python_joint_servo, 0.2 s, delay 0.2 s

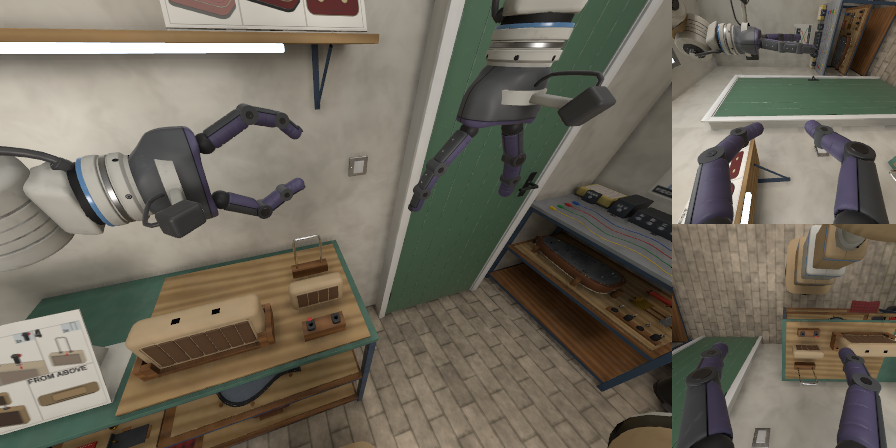R joints 163 23 -130 99 -84 63 55, 313 -264 1446, 0 0 -100, 0 100 0, 126, tips 0 -74 146, 0 74 147. L joints 71 23 -34 128 -58 -18 107, 366 -38 1498, 33 -94 -7, -7 5 -100, 48, tips 0 32 146, 0 -32 146. Torso joints 725. Base. Head -15 38. Camera 98 -22 1607, 76 -20 -62, -26 -97 0
right.servo_j([2.850, 0.393, -2.270, 1.734, -1.461, 1.091, 0.962])
right.gripper.move(0.126)
right.move_thumb(0.000, -0.074, 0.146)
right.move_index(0.000, 0.074, 0.147)
left.servo_j([1.244, 0.409, -0.595, 2.239, -1.009, -0.321, 1.871])
left.gripper.move(0.048)
left.move_thumb(0.000, 0.032, 0.146)
left.move_index(0.000, -0.032, 0.146)
torso.move(0.725)
base.move(0.000, 0.000, 0.000)
head.move(-0.263, 0.667)

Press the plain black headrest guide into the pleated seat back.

right.servo_j([2.855, 0.396, -2.264, 1.741, -1.463, 1.094, 0.969])
left.servo_j([1.246, 0.412, -0.592, 2.250, -1.012, -0.322, 1.881])
left.move_thumb(0.000, 0.033, 0.146)
base.move(0.057, -0.091, -0.112)
